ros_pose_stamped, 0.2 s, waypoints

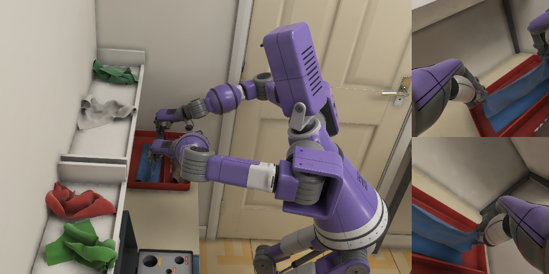R 632 -331 111, 27 -18 -95, 96 0 28, 0, tips 13 45 123, 21 50 126, 2 49 127, -13 46 122. L 589 -138 123, 26 -22 -94, -96 5 -28, 0, tips 14 -50 123, 24 -52 126, 4 -51 126, -13 -47 122. Base. Camera 242 1267 1305, 10 -80 -59, -98 -19 9
right_pose: {position: {x: 0.6318, y: -0.3306, z: 0.1112}, orientation: {x: 0.707, y: 0.688, z: 0.037, w: 0.161}}
right_gripper: {position: 0.0000}
right_thumb: {thumb_x: 0.0126, thumb_y: 0.0453, thumb_z: 0.1233}
right_index: {index_x: 0.0214, index_y: 0.0500, index_z: 0.1256}
right_middle: {middle_x: 0.0015, middle_y: 0.0492, middle_z: 0.1266}
right_ring: {ring_x: -0.0125, ring_y: 0.0465, ring_z: 0.1219}
left_pose: {position: {x: 0.5893, y: -0.1381, z: 0.1232}, orientation: {x: -0.669, y: 0.723, z: -0.171, w: 0.022}}
left_gripper: {position: 0.0000}
left_thumb: {thumb_x: 0.0141, thumb_y: -0.0505, thumb_z: 0.1234}
left_index: {index_x: 0.0239, index_y: -0.0521, index_z: 0.1262}
left_middle: {middle_x: 0.0036, middle_y: -0.0506, middle_z: 0.1261}
left_ring: {ring_x: -0.0129, ring_y: -0.0471, ring_z: 0.1219}
base: {forward: 0.0000, left: 0.0000, turn_left: 0.000}

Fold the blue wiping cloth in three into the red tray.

right_pose: {position: {x: 0.6250, y: -0.3326, z: 0.1042}, orientation: {x: 0.707, y: 0.690, z: 0.027, w: 0.151}}
right_thumb: {thumb_x: 0.0195, thumb_y: 0.0768, thumb_z: 0.1057}
right_index: {index_x: 0.0188, index_y: 0.0276, index_z: 0.1148}
right_middle: {middle_x: 0.0055, middle_y: 0.0370, middle_z: 0.1197}
left_pose: {position: {x: 0.5831, y: -0.1400, z: 0.1162}, orientation: {x: -0.672, y: 0.723, z: -0.161, w: 0.011}}
left_thumb: {thumb_x: 0.0183, thumb_y: -0.0769, thumb_z: 0.1101}
left_index: {index_x: 0.0190, index_y: -0.0339, index_z: 0.1180}
left_middle: {middle_x: 0.0045, middle_y: -0.0408, middle_z: 0.1204}
left_ring: {ring_x: -0.0129, ring_y: -0.0470, ring_z: 0.1219}
base: {forward: 0.0001, left: -0.0002, turn_left: 0.000}
